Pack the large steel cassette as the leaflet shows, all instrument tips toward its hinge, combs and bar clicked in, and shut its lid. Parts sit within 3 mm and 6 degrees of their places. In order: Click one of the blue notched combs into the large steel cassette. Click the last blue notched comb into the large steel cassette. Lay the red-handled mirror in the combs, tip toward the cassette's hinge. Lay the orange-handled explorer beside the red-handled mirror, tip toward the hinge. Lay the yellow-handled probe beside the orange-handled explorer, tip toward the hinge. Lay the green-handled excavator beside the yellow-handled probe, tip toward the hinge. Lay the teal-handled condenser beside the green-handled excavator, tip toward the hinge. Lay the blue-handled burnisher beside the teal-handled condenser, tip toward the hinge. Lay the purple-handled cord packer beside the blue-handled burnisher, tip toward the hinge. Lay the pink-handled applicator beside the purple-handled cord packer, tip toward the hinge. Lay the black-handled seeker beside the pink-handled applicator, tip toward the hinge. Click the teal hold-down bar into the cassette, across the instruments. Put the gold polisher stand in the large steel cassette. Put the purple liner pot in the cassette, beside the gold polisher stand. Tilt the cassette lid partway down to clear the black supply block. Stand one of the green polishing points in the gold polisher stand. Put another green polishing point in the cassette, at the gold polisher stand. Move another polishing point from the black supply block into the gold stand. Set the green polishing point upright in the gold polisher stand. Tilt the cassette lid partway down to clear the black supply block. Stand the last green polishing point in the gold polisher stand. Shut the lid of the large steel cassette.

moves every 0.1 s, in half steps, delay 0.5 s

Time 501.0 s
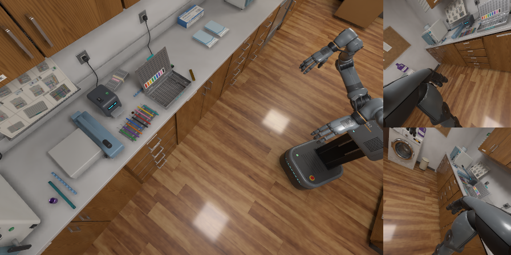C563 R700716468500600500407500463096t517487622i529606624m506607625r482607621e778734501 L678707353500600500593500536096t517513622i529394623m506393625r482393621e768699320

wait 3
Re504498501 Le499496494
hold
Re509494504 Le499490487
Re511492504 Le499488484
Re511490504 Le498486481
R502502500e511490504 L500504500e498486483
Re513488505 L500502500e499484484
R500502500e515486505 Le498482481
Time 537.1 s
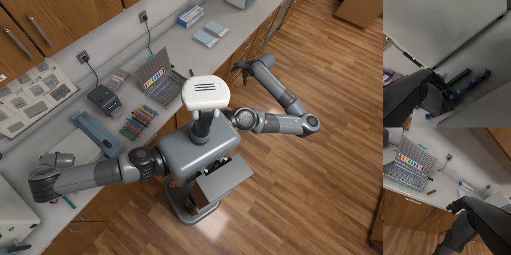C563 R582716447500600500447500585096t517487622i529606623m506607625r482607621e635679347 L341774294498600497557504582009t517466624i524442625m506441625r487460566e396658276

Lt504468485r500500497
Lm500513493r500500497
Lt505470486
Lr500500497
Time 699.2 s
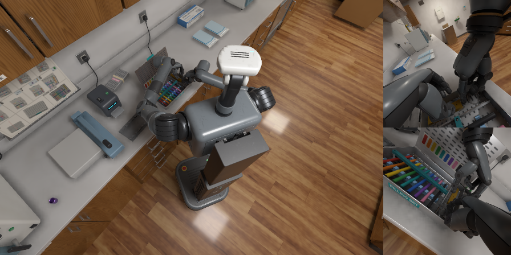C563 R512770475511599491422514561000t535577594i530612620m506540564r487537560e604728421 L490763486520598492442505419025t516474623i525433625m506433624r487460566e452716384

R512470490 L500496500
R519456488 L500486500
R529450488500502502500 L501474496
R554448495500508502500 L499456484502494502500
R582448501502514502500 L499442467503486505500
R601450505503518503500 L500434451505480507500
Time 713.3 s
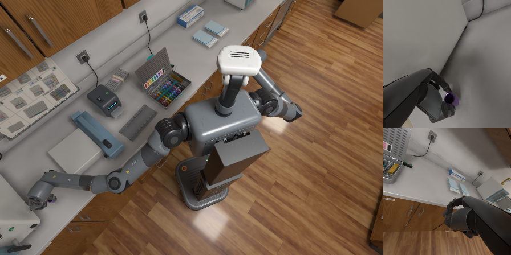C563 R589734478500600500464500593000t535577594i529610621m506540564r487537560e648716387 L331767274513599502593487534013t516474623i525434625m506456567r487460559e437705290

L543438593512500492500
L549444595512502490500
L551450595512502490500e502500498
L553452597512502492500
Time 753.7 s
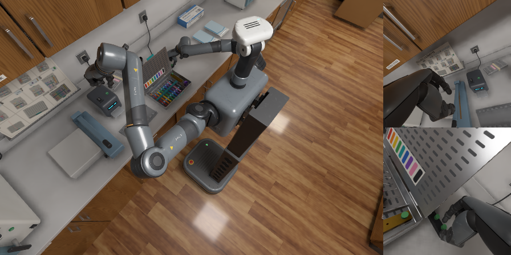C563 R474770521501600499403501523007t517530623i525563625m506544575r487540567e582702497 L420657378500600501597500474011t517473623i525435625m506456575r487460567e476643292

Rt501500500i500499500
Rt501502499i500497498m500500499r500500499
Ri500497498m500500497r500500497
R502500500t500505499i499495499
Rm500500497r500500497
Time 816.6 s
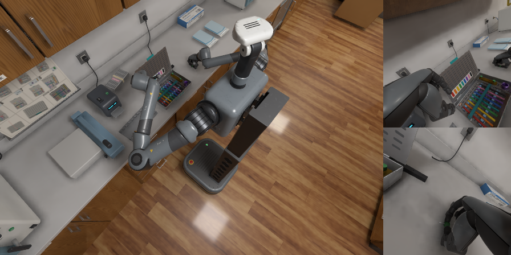C563 R515778525500600499442501581000t518533607i525557608m506544568r487540560e616706488 L450715428519596520549509413011t517473623i525435625m506456575r487460567e458699310

R498482500
R498486500
R500492500
hold
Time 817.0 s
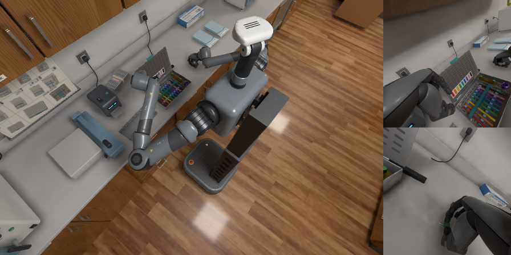C563 R515776525500600499442501581000t517534607i525556608m506544565r487542558e616705489 L450715428519596520549509413011t517473623i525435625m506456575r487460567e458699310

hold
hold
R482496500500492500500
R461492502502484500500
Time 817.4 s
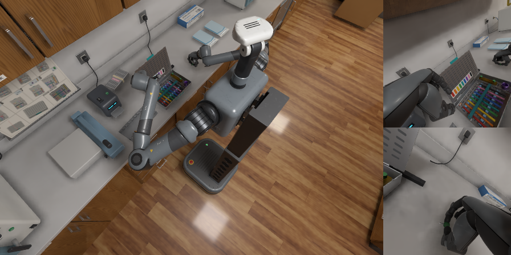C563 R515772524500600499442501581000t517534607i525556609m506544565r487542558e617703489 L450715428519596520549509413011t517473623i525435625m506456575r487460567e458699310

R438490501502476498500
R418490499502470498500
R406490500502466500500
R402496499502462500500
R406502500504462501500
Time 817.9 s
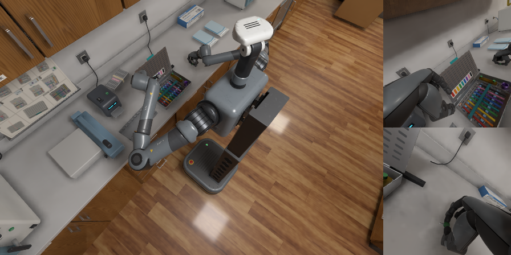C563 R514771524500600499440501580000t517534607i525556609m506544565r487542558e616703490 L450715428519596520549509413011t517473623i525435625m506456575r487460567e458699310

R414506500504466501500
R431506499502474500500
R451506500502482502500
R475504501502490502500
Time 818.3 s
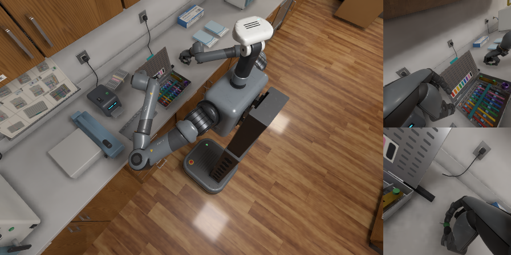C563 R497770525501600500424501565000t517534607i525556609m506544565r487542558e603705493 L450715428519596520549509413011t517473623i525435625m506456575r487460567e458699310

hold
hold
hold
hold
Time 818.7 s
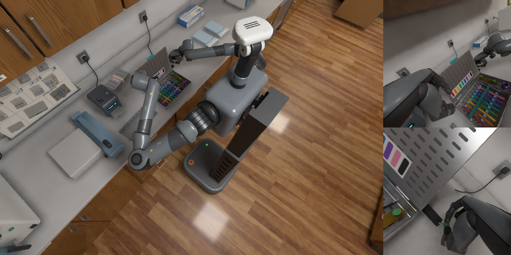C563 R478771525501600502410500545000t517534607i525556609m506544565r487542558e587706495 L450715428519596520549509413011t517473623i525435625m506456575r487460567e458699310

hold
R501506496496500499500
R504512493494498501500
R503512495
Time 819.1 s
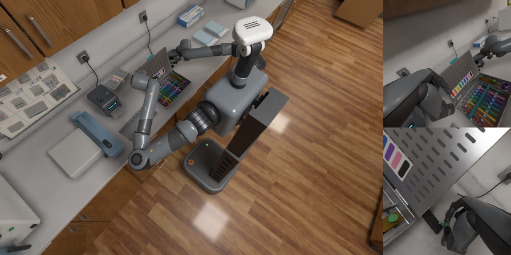C563 R475771525500600503409499540000t517534607i525556609m506544565r487542558e584706495 L450715428519596520549509413011t517473623i525435625m506456575r487460567e458699310

R502510498e497496503
R500506500e495494503
R500502502e498498502
Re498502500
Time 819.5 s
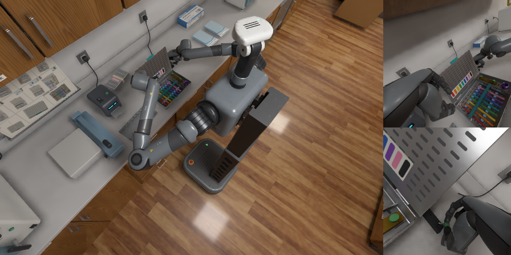C563 R475772524500600501409500540000t517534607i525556609m506544565r487542558e584706495 L450715428519596520549509413011t517473623i525435625m506456575r487460567e458699310

hold
R500500500
hold
hold
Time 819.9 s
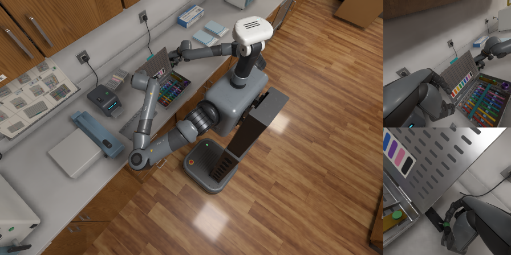C563 R476774524500600500408500540000t517534607i525556609m506544565r487542558e584706495 L450715428519596520549509413011t517473623i525435625m506456575r487460567e458699310

R500502500
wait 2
Rt501503499i500497499
Rt500501500i500499500
Rt500499500i500501500
Rt500498500i500501500
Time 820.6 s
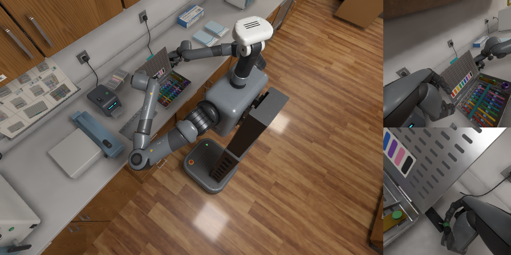C563 R476774524500600500408500540000t517534607i525556609m506544565r487542558e584706495 L450715428519596520549509413011t517473623i525435625m506456575r487460567e458699310

Rt500498500i500502500
Rt500497500i500503500
hold
Rt500497500
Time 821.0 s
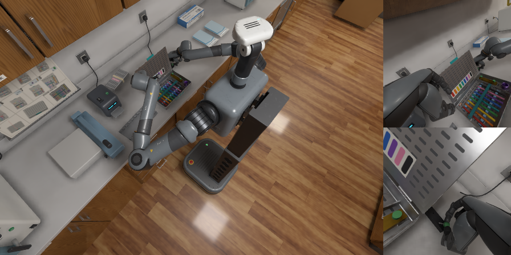C563 R476774524500600500408500540000t517534607i525556609m506544565r487542558e584706495 L450715428519596520549509413011t517473623i525435625m506456575r487460567e458699310

hold
hold
Rt500499500i500501499
R500498498
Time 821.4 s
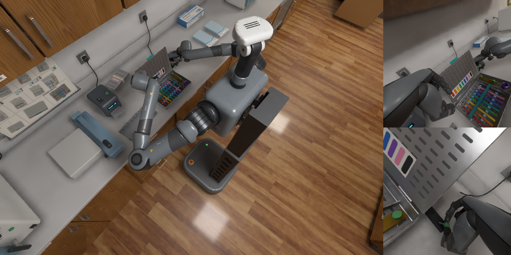C563 R476774524500600500408500540003t517532607i525559609m506544565r487542558e584706495 L450715428519596520549509413011t517473623i525435625m506456575r487460567e458699310

R500494498t500498500i500504500m500500502r500499501
R502486500t500497500i500505500m500500505r500499505
R500478500t500498500m500500506r500498506
R500472500t501494501i501507500m500500506r500499506
R500472500m500500505r500499504
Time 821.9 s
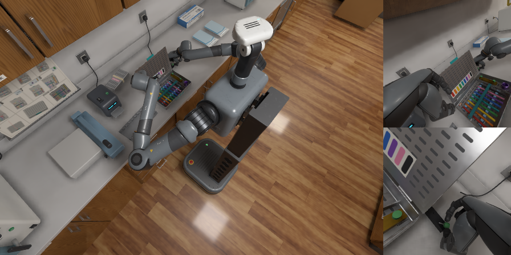C563 R476774524500600500408500540007t517529607i525560609m506544565r487542558e584706495 L450715428519596520549509413011t517473623i525435625m506456575r487460567e458699310

R500482500t500496500r500500503
hold
hold
hold
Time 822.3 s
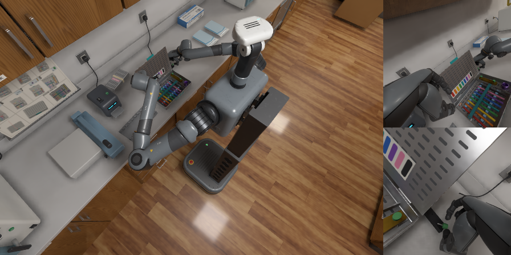C563 R476772524500600500408499540011t517527607i526565608m506544570r487541562e584705495 L450715428519596520549509413011t517473623i525435625m506456575r487460567e458699310

Rt500499501i500502502
Rt500494508i501508510
Rt500482515i502521516
Rt500474514i502527513
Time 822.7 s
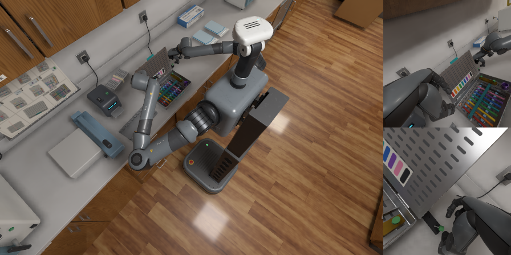C563 R476768524500600500408500540019t517522607i526571609m506544574r487540566e585704496 L450715428519596520549509413011t517473623i525435625m506456575r487460567e458699310

Rt500473507i502521505
hold
Ri500505499
Rt500496499
hold
